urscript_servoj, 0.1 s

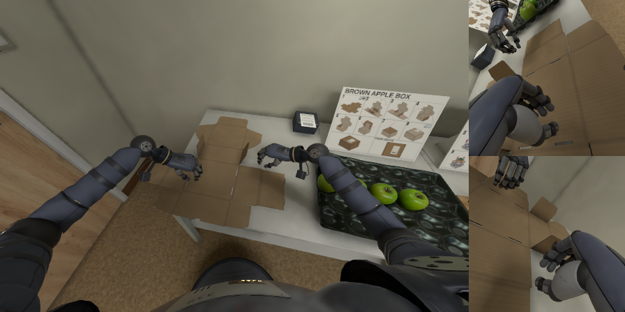R joints 15 41 -19 101 81 -52 -43, 526 -185 58, 20 31 -93, 53 76 37, 15, tips 15 32 124, 21 62 125, 4 62 125, -13 63 122, -28 65 109. L joints 44 41 -53 95 90 -70 -56, 489 126 55, 2 -6 -100, 4 100 -6, 16, tips 15 -31 124, 21 -62 125, 4 -62 126, -12 -63 121, -28 -65 109. Torso joints 662. Camera 126 -9 609, 64 -7 -77, -12 -99 0
servoj([0.2585, 0.7159, -0.3365, 1.7647, 1.4052, -0.9141, -0.7486]) # right
rq_move(214) # right
set_thumb([0.015, 0.032, 0.124]) # right
set_index([0.021, 0.062, 0.125]) # right
set_middle([0.004, 0.062, 0.125]) # right
set_ring([-0.013, 0.063, 0.122]) # right
set_little([-0.028, 0.065, 0.109]) # right
servoj([0.7748, 0.7217, -0.9221, 1.6546, 1.5647, -1.2172, -0.9756]) # left
rq_move(213) # left
set_thumb([0.015, -0.031, 0.124]) # left
set_index([0.021, -0.062, 0.125]) # left
set_middle([0.004, -0.062, 0.126]) # left
set_ring([-0.012, -0.063, 0.121]) # left
set_little([-0.028, -0.065, 0.109]) # left
set_torso([0.662])

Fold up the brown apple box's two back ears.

servoj([0.3601, 0.6456, -0.3833, 1.6864, 1.3086, -0.9005, -0.6738]) # right
set_thumb([0.015, 0.032, 0.125]) # right
servoj([0.8909, 0.5677, -0.9964, 1.4973, 1.5133, -1.3248, -1.0176]) # left
rq_move(212) # left
set_thumb([0.015, -0.030, 0.125]) # left
set_index([0.021, -0.063, 0.125]) # left
set_little([-0.028, -0.064, 0.109]) # left
